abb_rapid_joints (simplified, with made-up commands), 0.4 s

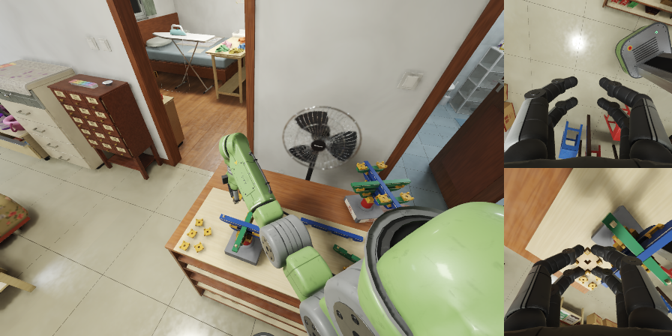R joints -1 6 65 37 128 138 -50, 573 -192 1037, 1 0 -100, -100 4 -1, 9, tips 19 -12 146, 18 12 146, -18 12 146, -18 -13 146. L joints 51 -24 82 56 64 -152 70, 328 499 1045, 0 0 -100, -55 -84 0, 31, tips 18 24 146, 18 -23 146, -18 -24 147, -18 24 146. Torso joints 828. Base. Head -25 45. Camera 108 -33 1678, 64 -30 -70, -42 -91 0
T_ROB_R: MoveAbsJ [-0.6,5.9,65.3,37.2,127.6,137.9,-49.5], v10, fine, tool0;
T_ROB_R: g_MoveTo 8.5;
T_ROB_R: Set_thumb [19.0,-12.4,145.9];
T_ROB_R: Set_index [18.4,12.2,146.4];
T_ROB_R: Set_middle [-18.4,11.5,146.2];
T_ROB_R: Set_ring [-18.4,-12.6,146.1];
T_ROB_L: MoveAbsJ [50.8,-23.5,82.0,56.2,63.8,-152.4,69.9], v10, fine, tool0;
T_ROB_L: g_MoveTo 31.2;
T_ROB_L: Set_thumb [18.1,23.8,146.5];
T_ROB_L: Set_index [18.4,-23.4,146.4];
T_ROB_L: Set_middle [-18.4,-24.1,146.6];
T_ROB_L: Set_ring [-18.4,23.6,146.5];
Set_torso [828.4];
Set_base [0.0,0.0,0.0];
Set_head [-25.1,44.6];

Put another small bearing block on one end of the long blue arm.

T_ROB_R: MoveAbsJ [-9.1,-2.6,71.8,41.3,123.9,143.0,-47.2], v200, fine, tool0;
T_ROB_R: g_MoveTo 0.0;
T_ROB_R: Set_thumb [18.6,-6.2,143.3];
T_ROB_R: Set_index [18.4,2.9,143.0];
T_ROB_R: Set_middle [-18.4,3.3,143.0];
T_ROB_R: Set_ring [-18.4,-2.9,142.3];
T_ROB_L: MoveAbsJ [50.7,-23.4,81.9,56.1,63.8,-152.4,69.9], v10, fine, tool0;
T_ROB_L: g_MoveTo 31.8;
T_ROB_L: Set_index [18.4,-23.5,146.3];
T_ROB_L: Set_middle [-18.4,-24.2,146.5];
T_ROB_L: Set_ring [-18.4,23.3,146.4];
Set_base [0.0,-0.1,0.0];
Set_head [-25.0,44.6];
